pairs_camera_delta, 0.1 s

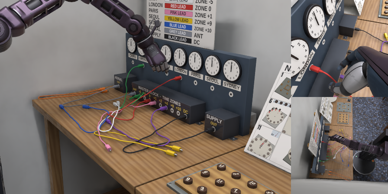R 69 -114 1345, 27 51 81, 49 66 -57, 16, tips 12 19 105, 12 60 105, 6 36 62, -8 34 54, -18 32 49. Base. Camera 492, 0 -95 -31

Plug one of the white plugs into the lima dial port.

position x=+0 y=+1 z=+1 rotation rx=-0.2 ry=-0.1 rz=+0.2 grip=-1 thumb thumb_x=+0 thumb_y=+0 thumb_z=+0 index index_x=+0 index_y=+0 index_z=+0 middle middle_x=+0 middle_y=+0 middle_z=+0 ring ring_x=+0 ring_y=+0 ring_z=+2 little little_x=+0 little_y=+0 little_z=+1 | base forward=+0 left=+0 turn_left=+0.0
